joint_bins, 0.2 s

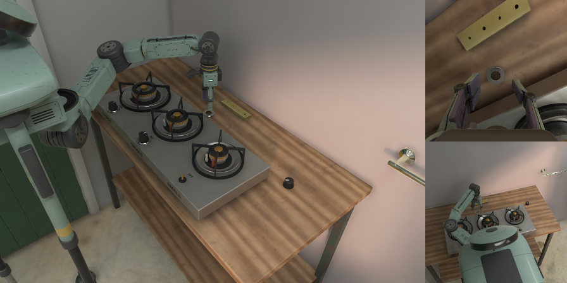R joints -43 100 81 88 -100 -100 -17, 774 -16 64, -1 0 -100, -50 -87 0, 64. Torso joints 608. Base. Camera 68 -924 840, 47 59 -65, 79 -62 1

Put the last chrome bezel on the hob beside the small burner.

127 125 130 130 131 130 128 136 128 128 128 128
